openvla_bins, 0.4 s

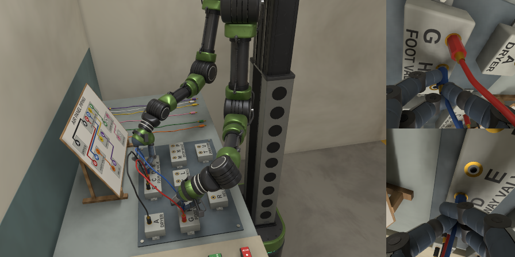R -190 152 1167, 6 100 4, 89 -7 45, 0, tips 0 -1 141, 12 -3 142, -12 -1 143. L -40 254 989, -30 56 77, -91 6 -40, 0, tips 0 -1 140, 12 -18 148, -12 2 141. Base. Camera 822, -6 -84 -54

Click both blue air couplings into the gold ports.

128 128 129 128 128 128 0 128 128 128 128 128 128 128 128 128 128 128 128 128 128 128 0 128 128 128 128 128 128 128 128 128 128 128 128
